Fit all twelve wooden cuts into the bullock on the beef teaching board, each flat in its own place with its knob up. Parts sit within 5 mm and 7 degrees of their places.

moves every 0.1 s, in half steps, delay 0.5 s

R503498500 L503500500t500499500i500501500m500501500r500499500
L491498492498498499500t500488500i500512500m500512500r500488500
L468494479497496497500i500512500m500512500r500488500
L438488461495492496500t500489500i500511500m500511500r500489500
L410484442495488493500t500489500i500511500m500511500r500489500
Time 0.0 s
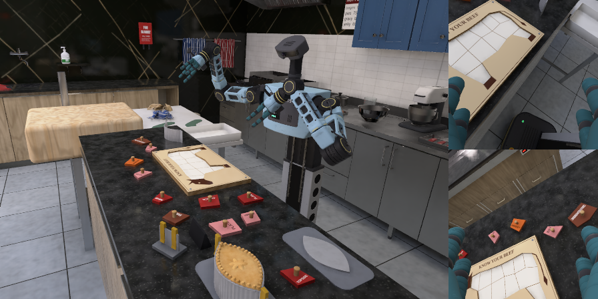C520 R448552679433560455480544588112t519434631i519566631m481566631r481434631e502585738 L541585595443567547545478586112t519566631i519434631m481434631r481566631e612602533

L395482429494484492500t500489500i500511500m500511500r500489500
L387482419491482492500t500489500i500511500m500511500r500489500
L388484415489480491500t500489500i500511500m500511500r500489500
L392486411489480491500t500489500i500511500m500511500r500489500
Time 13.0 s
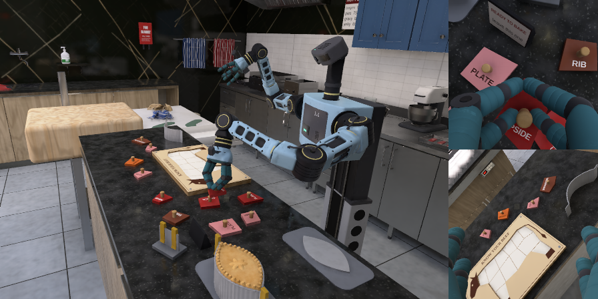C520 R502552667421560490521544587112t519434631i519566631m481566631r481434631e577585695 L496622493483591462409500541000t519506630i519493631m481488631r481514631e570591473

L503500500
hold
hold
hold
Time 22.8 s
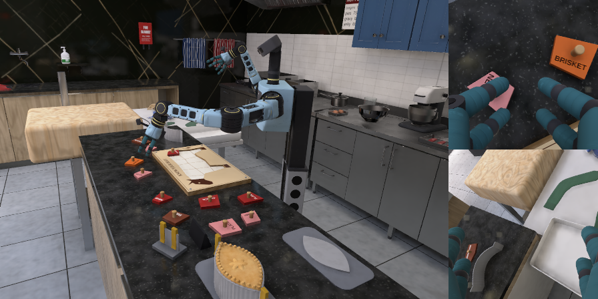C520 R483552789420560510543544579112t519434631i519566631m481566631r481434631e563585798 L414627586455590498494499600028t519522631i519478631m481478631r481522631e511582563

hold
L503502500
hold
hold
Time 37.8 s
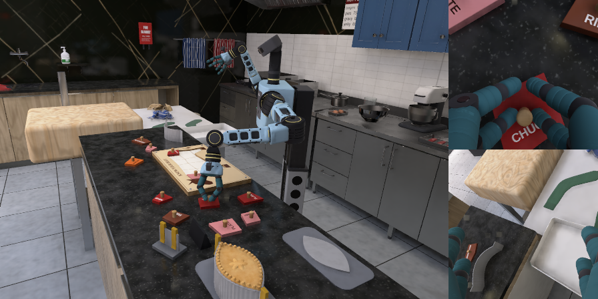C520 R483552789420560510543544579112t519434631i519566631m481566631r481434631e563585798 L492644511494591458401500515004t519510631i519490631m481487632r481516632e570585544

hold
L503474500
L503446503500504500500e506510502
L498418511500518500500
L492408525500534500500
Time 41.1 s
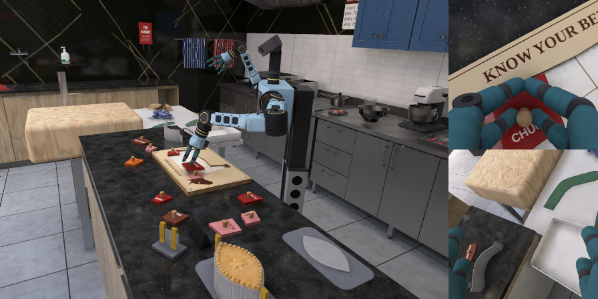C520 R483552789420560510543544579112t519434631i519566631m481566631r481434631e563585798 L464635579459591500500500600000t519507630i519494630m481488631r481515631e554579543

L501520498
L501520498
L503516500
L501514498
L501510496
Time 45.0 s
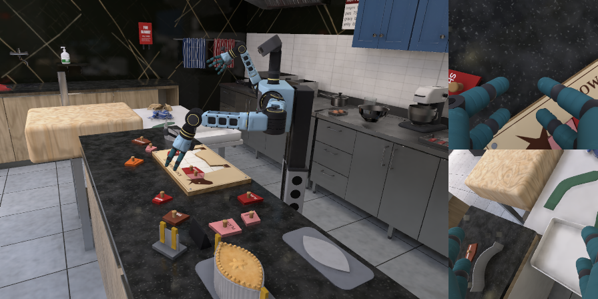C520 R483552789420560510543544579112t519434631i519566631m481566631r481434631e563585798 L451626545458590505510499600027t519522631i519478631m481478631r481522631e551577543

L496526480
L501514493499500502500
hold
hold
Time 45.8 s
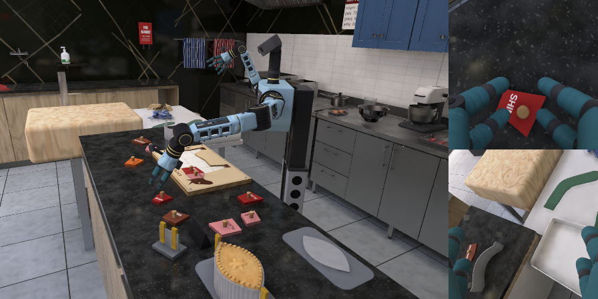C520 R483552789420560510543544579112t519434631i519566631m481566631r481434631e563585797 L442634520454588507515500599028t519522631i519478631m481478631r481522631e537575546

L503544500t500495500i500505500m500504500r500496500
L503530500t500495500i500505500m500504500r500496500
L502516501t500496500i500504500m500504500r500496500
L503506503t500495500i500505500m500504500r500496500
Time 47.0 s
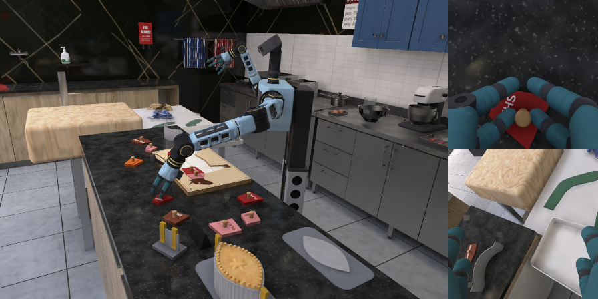C520 R483552789420560510543544579112t519434631i519566631m481566631r481434631e563585797 L442644520454588507515500599007t519511631i519488631m481486631r481514631e536578547

hold
Lt500498499i500504498m500506498r500494498
hold
L503486500t500498499
L503462500t500498499i500503498
L497440500499490502500
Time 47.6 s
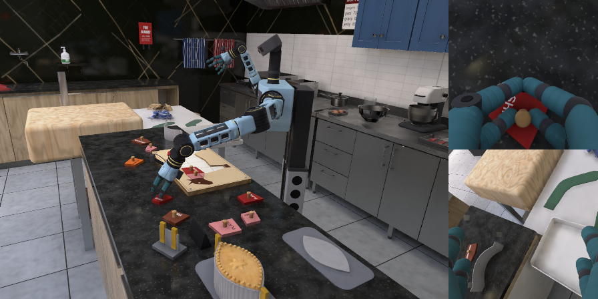C520 R483552789420560510543544579112t519434631i519566631m481566631r481434631e563585797 L442644520454588507515500599000t519506630i519494631m481487631r481513631e536578547

L493428499499474502500
L489426504500460500500
L492430509500454500500
L497440516500452500500
L501452523500450500500
L506464527500450500500
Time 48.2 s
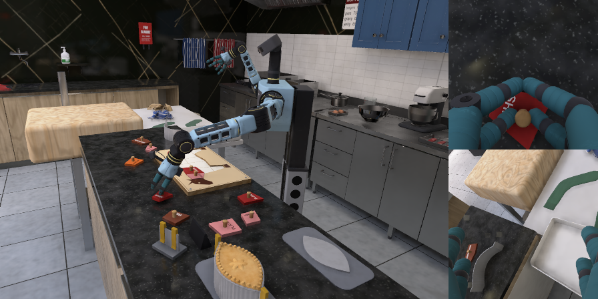C520 R483552789421560510543544579112t519434631i519566631m481566631r481434631e563585797 L442639520453588507514500599000t519506630i519493630m481487631r481513631e537577547

L509474529500450500500
L512482532500450500500
L515488534500450500500e502490501
L515492537500452500500
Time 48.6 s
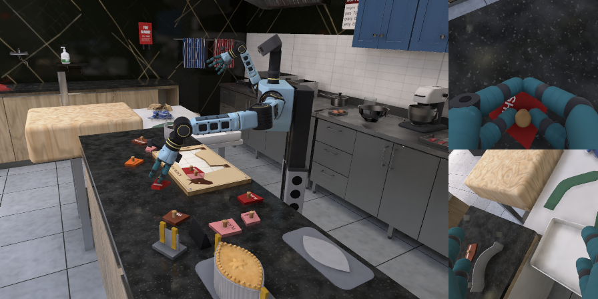C520 R483552789421560510543544579112t519434631i519566631m481566631r481434631e563585797 L440628521453588495489500599000t519506630i519493630m481487631r481513631e539574546

L518496537500452500500
L519498538500452500500
L522498538500450500500
L524498540500450500500
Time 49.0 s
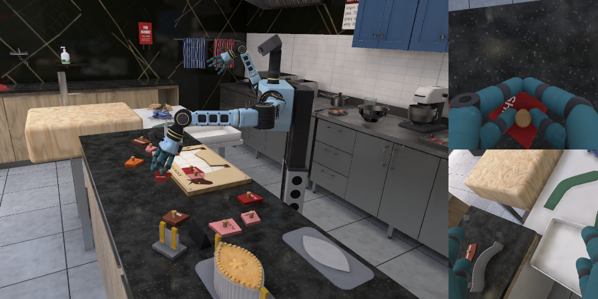C520 R483552789421560510543544579112t519434631i519566631m481566631r481434631e563585797 L441623525457588481461500592000t519506630i519493630m481487631r481513631e541573545

L525500541500450500500
L527500542500450500500
L528500544500450500500e478486510
L533500545500450500500e478484510
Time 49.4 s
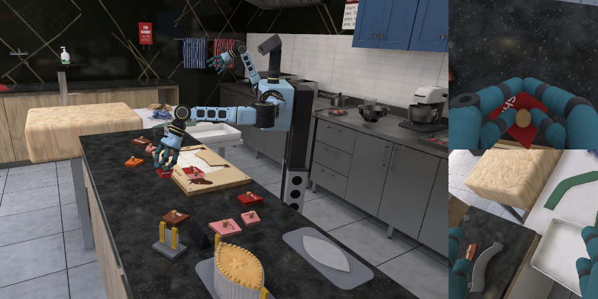C520 R483552789421560510543544579112t519434631i519566631m481566631r481434631e563585797 L444622531464588470437500577000t519506630i519493630m481487631r481513631e541572545

L536498547500450500500
L537498549501450498500
L540500551501450498500
L543500551501452498500
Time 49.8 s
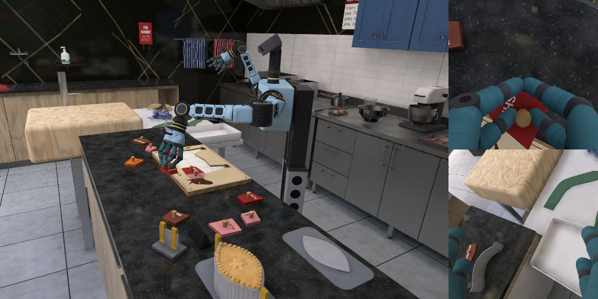C520 R483552789421560510543544579112t519434631i519566631m481566631r481434631e563585797 L448622538473588460417500556000t519506630i519493630m481487631r481513631e539571546

L546500554501452498500
L549500556501450498500
L552500559501450498500
L555500562501450498500
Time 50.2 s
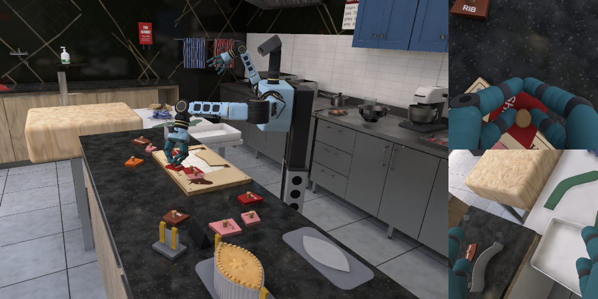C520 R483552789421560510543544579112t519434631i519566631m481566631r481434631e563585798 L454622545485588454404499529000t519506630i519493630m481487631r481513631e535569548

L559500563501450498500
L564500567501450498500
L568500568501450498500e488490508
L573500572501450498500
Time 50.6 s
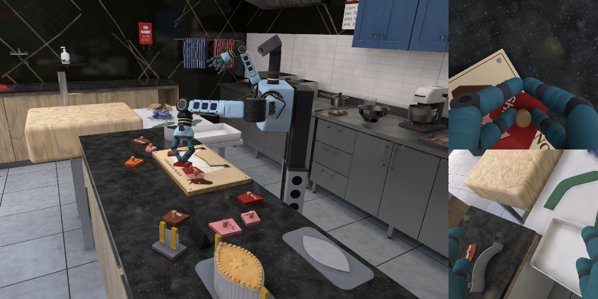C520 R483552789421560510543544579112t519434631i519566631m481566631r481434631e563585798 L461622553497588452400499505000t519506630i519493630m481487631r481513631e532568549

L577502576501450498500
L583508578503450497500
L587518582503450497500
L586536575503452497500
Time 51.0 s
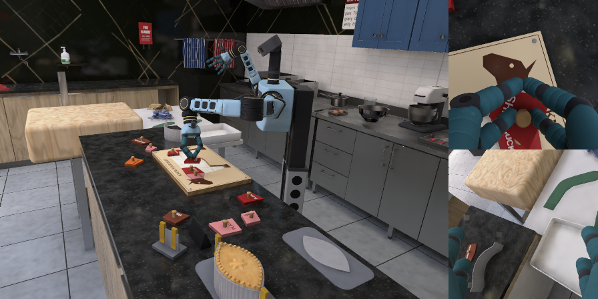C520 R483552789421560510543544579112t519434631i519566631m481566631r481434631e563585798 L472622565512588453404498473000t519506630i519493630m481487631r481513631e530568550

L573554562503460497500
L552562541503470497500
L530558521
L515544508
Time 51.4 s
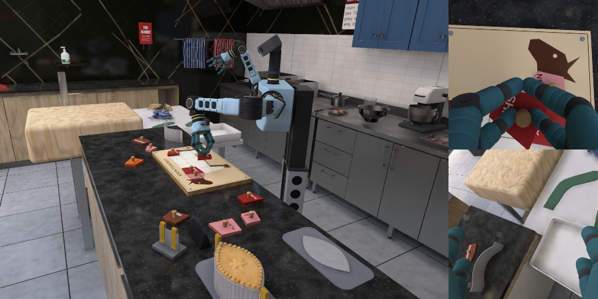C520 R483552789421560510543544579112t519434631i519566631m481566631r481434631e563585798 L484622577524588458416498446000t519506630i519493630m481487631r481513631e529567551

L507526501503498500500
L503510500
hold
hold
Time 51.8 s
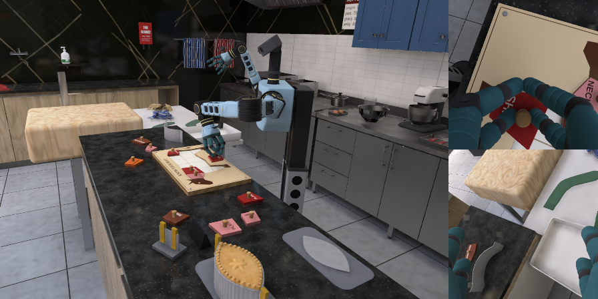C520 R483552789421560510543544579112t519434631i519566631m481566631r481434631e563585798 L497630588534588465431498428000t519506630i519493630m481487631r481513631e529569551

hold
L501504498502500501500
L501510498504500501500
L501516498
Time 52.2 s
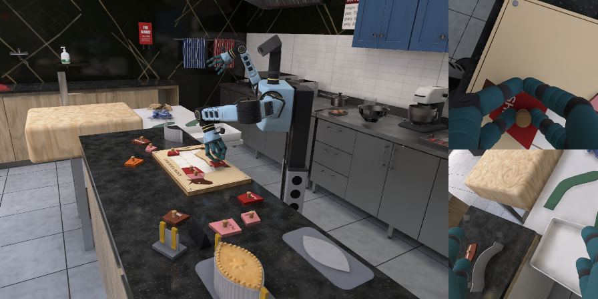C520 R483552789421560510543544579112t519434631i519566631m481566631r481434631e563585798 L499636589535588467433499426000t519506630i519493630m481487631r481513631e528571551

L501516498
L501516498
L503514500i500503499
L506512502
L512508505
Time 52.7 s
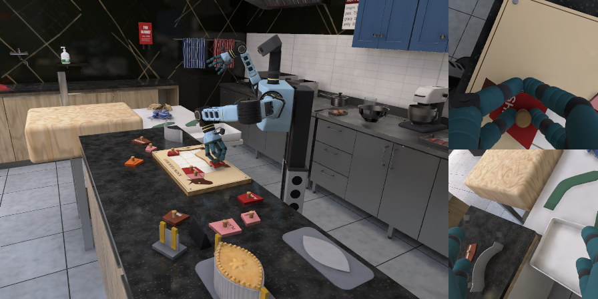C520 R483552789421560510543544579112t519434631i519566631m481566631r481434631e563585798 L498637589535588468433500426000t519506630i519493630m481487631r481513631e529571551

L510506504
L507504501
hold
hold
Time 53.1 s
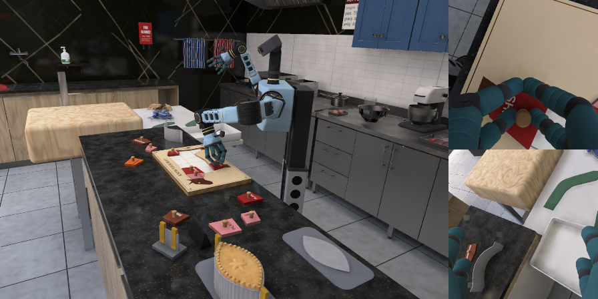C520 R483552789420560510543544579112t519434631i519566631m481566631r481434631e563585798 L498639589535588469433500426000t519506630i519493630m481487631r481513631e528572551

hold
L503500500
Lt500499499
Lt500502500i500499500m500503499r500497499
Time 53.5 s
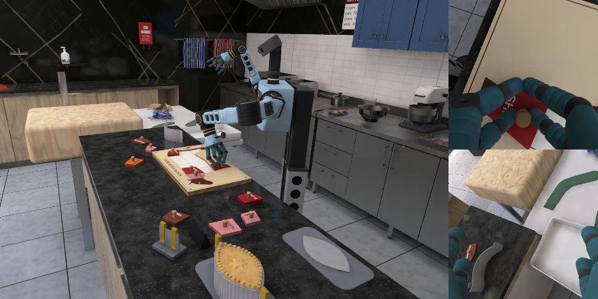C520 R483552789420560510543544579112t519434631i519566631m481566631r481434631e563585798 L500641590535588469433500426000t519506630i519493630m481487631r481513631e528572551

Lt500509501i500492501m500497500r500503500
Lt500513501i500487501m500494500r500507500
Lm500493500r500507500
Lm500495500
Lr500502500
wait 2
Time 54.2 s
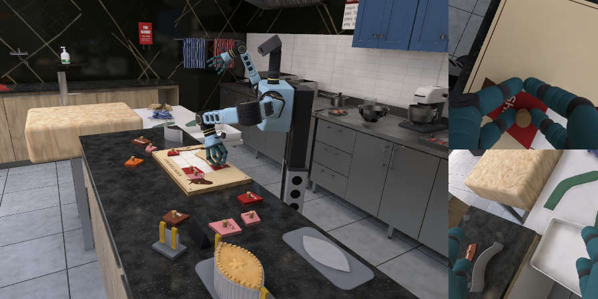C520 R483552789420560510543544579112t519434631i519566631m481566631r481434631e563585798 L500641590535588469433500426002t519509631i519491631m481486631r481514631e528572551

hold
L501474498t500502500i500498500m500499500r500502500
L498448493500502500500e511480496
L482430469500514500500m500499500
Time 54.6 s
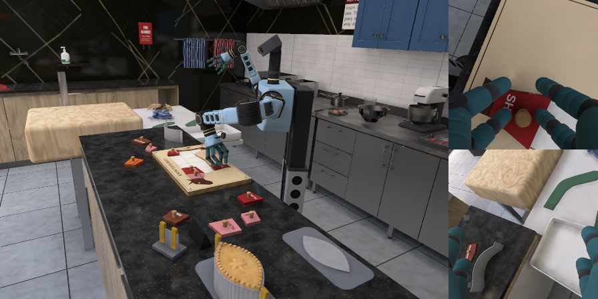C520 R483552789420560510543544579112t519434631i519566631m481566631r481434631e563585798 L500641590535588469433500426024t519520631i519480631m481480631r481520631e528572551

L462432437500528500500
L446446407500540500500
L439462388498544499500
L437478378497546500500
L438486374497548500500
L439492372496548502500
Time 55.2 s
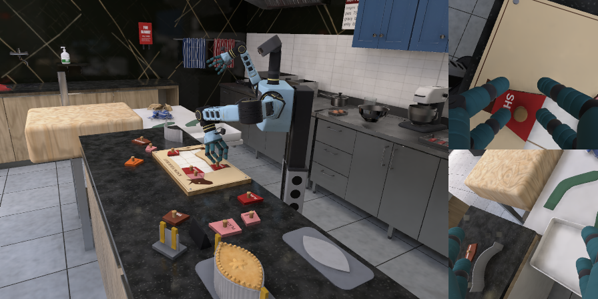C520 R483552789421560510543544579112t519434631i519566631m481566631r481434631e563585798 L499636589534589469432500426027t519521631i519478631m481479631r481522631e530570550

L441496371496550502500
L442498369496550502500
L445498369497550503500e521502494
L448498369497552503500e522504493
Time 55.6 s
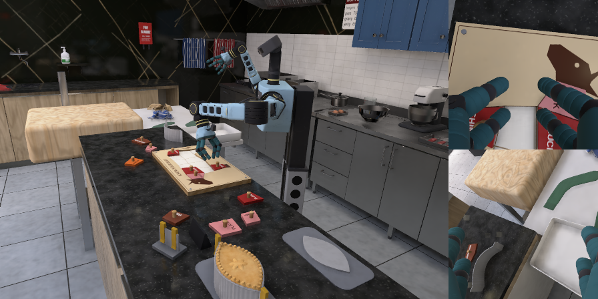C520 R483552789420560510543544579112t519434631i519566631m481566631r481434631e563585798 L488627572526589462416501445028t519522631i519478631m481479631r481522631e535570548

L452498370497552503500
L456500371497552503500
L461498372497552503500
L466498375497552503500
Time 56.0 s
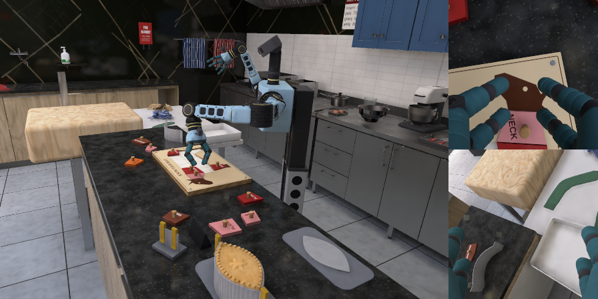C520 R483552789420560510543544579112t519434631i519566631m481566631r481434631e563585798 L477626550515589456405501470028t519522631i519478631m481479631r481522631e540573546

L471498376497552503500
L477498378496550502500
L482498381496550502500
L488502383497550503500
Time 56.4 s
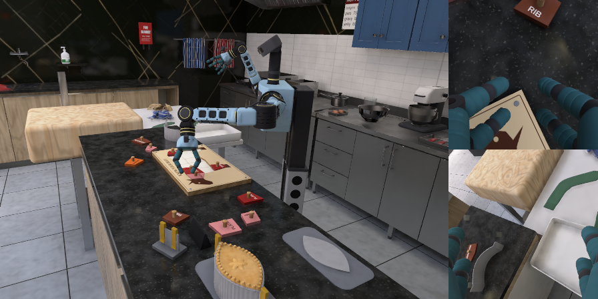C520 R483552789420560510543544579112t519434631i519566631m481566631r481434631e563585798 L467626529501589454400501499028t519522631i519478631m481479631r481522631e543573545

L496508387497550503500
L503518399497548503500
L509528417497542503500
L514536445497532503500
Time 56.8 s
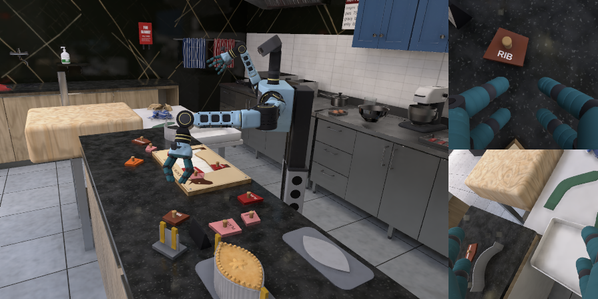C520 R483552789420560510543544579112t519434631i519566631m481566631r481434631e563585798 L461626508488589456404501528028t519522631i519478631m481479631r481522631e543574545

L515536471497522503500
L514526491
hold
L504502501
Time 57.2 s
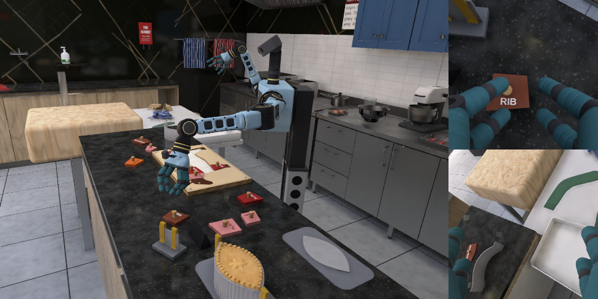C520 R483552789420560510543544579112t519434631i519566631m481566631r481434631e563585798 L459628489476589462416500554028t519522631i519478631m481479631r481522631e540574546

hold
hold
hold
L502522501
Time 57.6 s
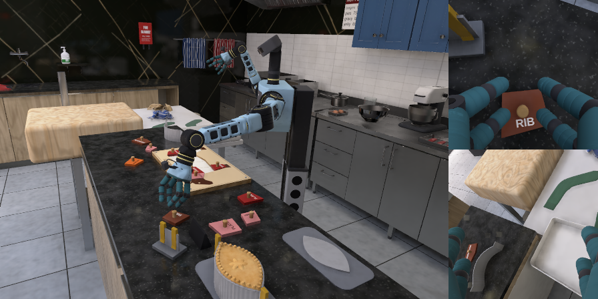C520 R483552789420560510543544579112t519434631i519566631m481566631r481434631e563585798 L460633482469589465425500566028t519522631i519478631m481479631r481522631e540576546

L500544503497502500500t500498499i500502499m500502499r500498499
L500554503t500495499i500508498m500507498r500492498
L500544503t500495500i500505500m500505500r500495500
L502530501i500504500r500496500
L504516501t500496501i500503501m500503501r500497501
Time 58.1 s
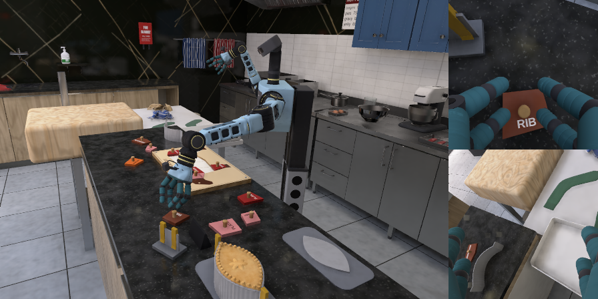C520 R483552789421560510543544579112t519434631i519566631m481566631r481434631e563585798 L461634482469588465425500567028t519522631i519478631m481479631r481522631e540576546

Lt500495500i500504500m500504500r500496500
L503500503t500495500i500504500m500505500r500496500
Lt500494500i500505500m500505500r500495500
Lt500495500i500505500m500500499r500501500
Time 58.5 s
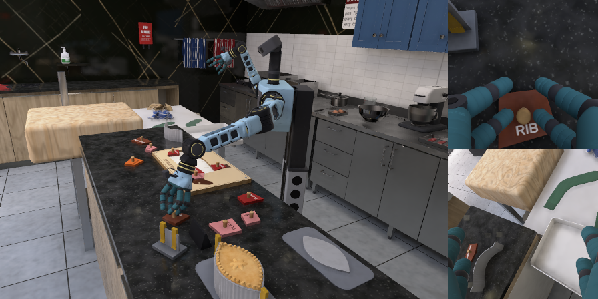C520 R483552789421560510543544579112t519434631i519566631m481566631r481434631e563585798 L460642483468588464426501567019t519518631i519483630m481483630r481517630e539578546

Lt500495500i500505500m500500499r500501500
Lt500495500i500505500
Li500505500
Lt500499499i500501499m500502499r500497499
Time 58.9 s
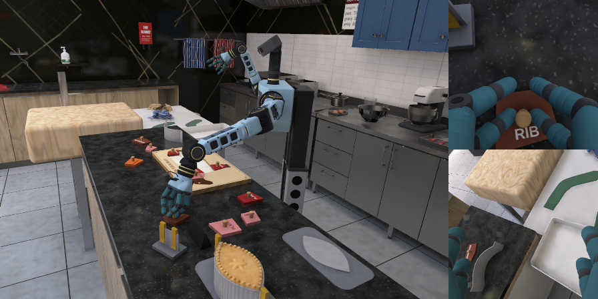C520 R483552789420560510543544579112t519434631i519566631m481566631r481434631e563585798 L460644483468588464426501567010t519513631i519486631m481486631r481514631e538578546

Lt500496497i500506497m500507498r500492497
Lt500497498i500504498m500505499r500494498
Li500504498r500494498
hold
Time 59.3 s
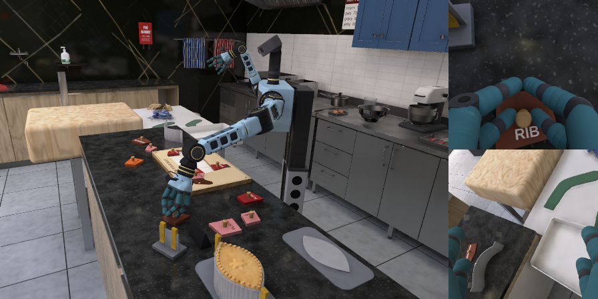C520 R483552789420560510543544579112t519434631i519566631m481566631r481434631e563585798 L460644483468588464426501567000t519507631i519491631m481486631r481515631e538578546

hold
L503474500
Re502500501 L502446504e510482498
L501414520500506500500
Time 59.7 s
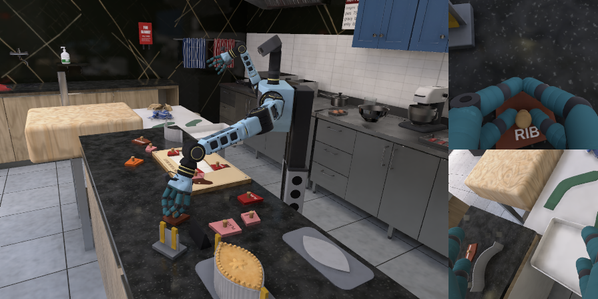C520 R483552789421560510543544579112t519434631i519566631m481566631r481434631e563585798 L460644483468588464426501567000t519505631i519493631m481487630r481514631e538578546

L500400543500510500500
L499406574500514500500
L495424600500516500500
L493450619500516500500
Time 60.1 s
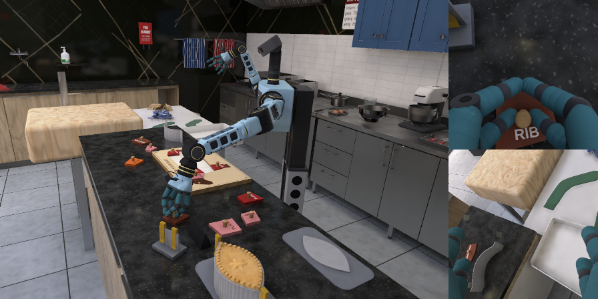C520 R483552789421560510543544579112t519434631i519566631m481566631r481434631e563585798 L460644483468588464426501567000t519506631i519493631m481487631r481513631e539578546

L493470629501516498500
L493486635501516498500
L493494638501516498500
L495498639501518498500
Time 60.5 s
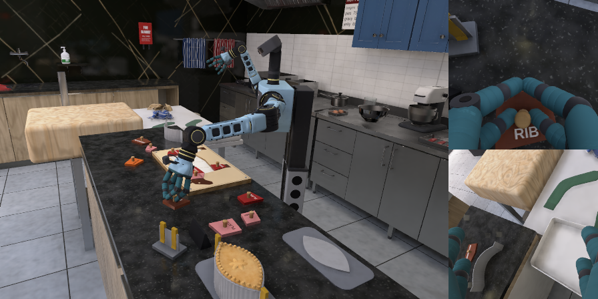C520 R483552789421560510543544579112t519434631i519566631m481566631r481434631e563585798 L460629488467588466429500571000t519506631i519493631m481487631r481513631e546576544

L496500638501518498500t500498499
L495500639501518498500
L493500638501516498500
L493500638501516498500
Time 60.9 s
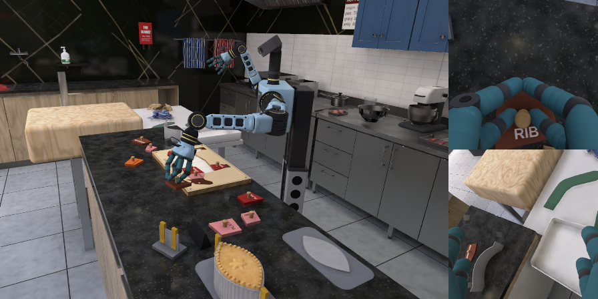C520 R483552789421560510543544579112t519434631i519566631m481566631r481434631e563585798 L459622509464588469436501577000t519506631i519493631m481487631r481513631e554578543

L493500638503516500500
L496502638501518498500
L495502639501518498500
Re502500501 L495504639501518498500e445470511
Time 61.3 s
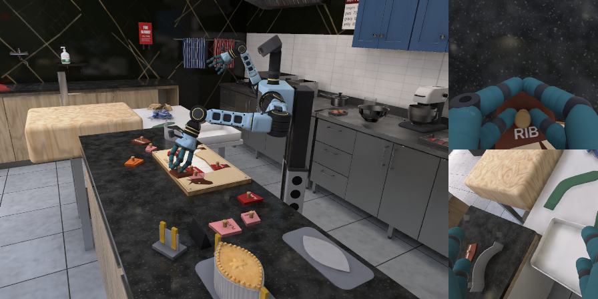C520 R483552789421560511543544579112t519434631i519566631m481566631r481434631e563585798 L458622532461588472444502583000t519506631i519493630m481487631r481513631e556579543

L493506638503516500500
L494514634503516500500
L497528628501516498500i500503498
L498546605501516498500
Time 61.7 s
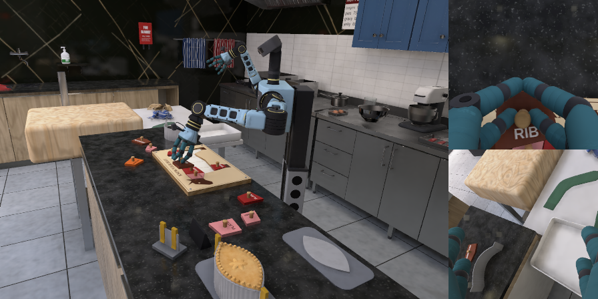C520 R483552789421560510543544579112t519434631i519566631m481566631r481434631e563585798 L457622555459588475451502587000t519506631i519493630m481487631r481513631e551577543

L499560577500514500500
L500560543i500503499
L503552518
L503534505503502500500
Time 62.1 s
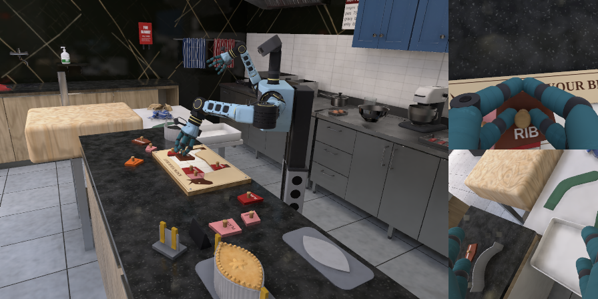C520 R483552789420560510543544579112t519434631i519566631m481566631r481434631e563585798 L455623578457588479460502592000t519506631i519493630m481487631r481513631e541572545

hold
hold
hold
hold
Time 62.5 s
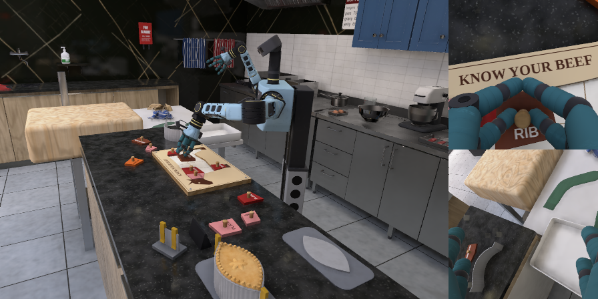C520 R483552789421560510543544579112t519434631i519566631m481566631r481434631e563585798 L455632594456588482467503594000t519506630i519492630m481487631r481513631e532571549

L500504497501496496500
L498510496501492493500
L498514496501492493500
L500516497e484494510
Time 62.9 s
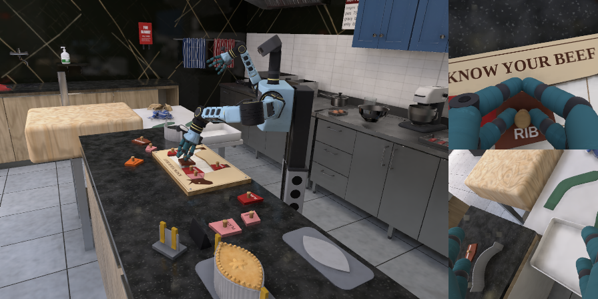C520 R483552789420560510543544579112t519434631i519566631m481566631r481434631e563585798 L455636594456588483468502595000t519506630i519492630m481487631r481513631e531572549

L501514498
L503512497
L501510496500500500500
L500508494
L500506494
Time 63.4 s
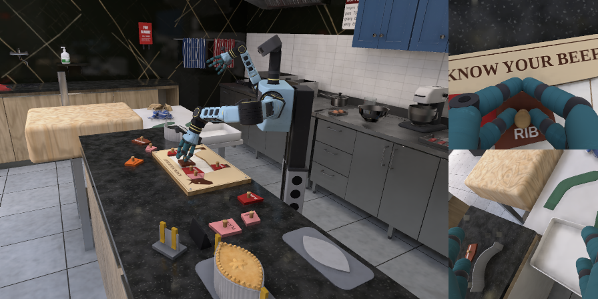C520 R483552789420560510543544579112t519434631i519566631m481566631r481434631e563585798 L455638594459590482465503594000t519506630i519492630m481487631r481513631e529571550

L501504496
L501502498
hold
hold
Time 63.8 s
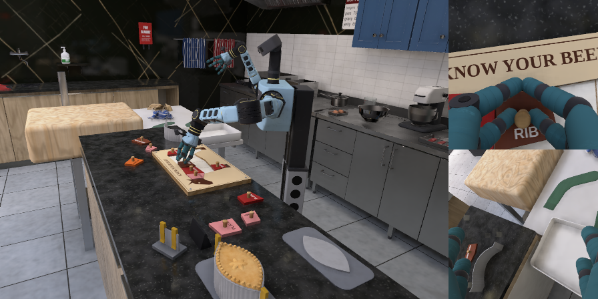C520 R483552789420560510543544579112t519434631i519566631m481566631r481434631e563585797 L455640594460590482464503593000t519506630i519492630m481487631r481513631e528571551

Lt500497499i500504498
hold
Lt500499500i500503499m500503499r500496499
Lt500506500i500496500m500499499r500501499
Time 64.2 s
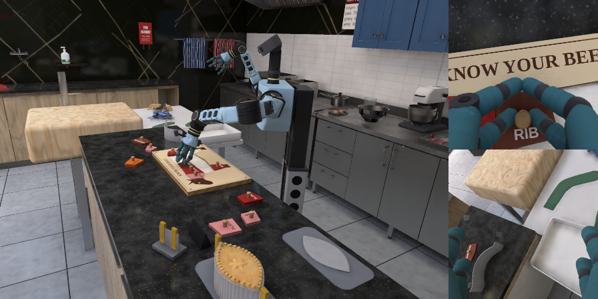C520 R483552789420560510543544579112t519434631i519566631m481566631r481434631e563585797 L454641593460590482464503593000t519506630i519492630m481487631r481513631e528571551

Lt500513500i500489501m500495500r500506500
Lt500513500i500488501m500494500r500507500
hold
hold
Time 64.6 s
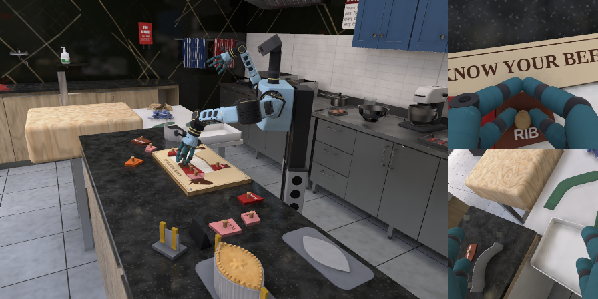C520 R483552789421560510543544579112t519434631i519566631m481566631r481434631e563585797 L454641593460590482464503593000t519505630i519492630m481487631r481513631e528571551

hold
hold
hold
hold
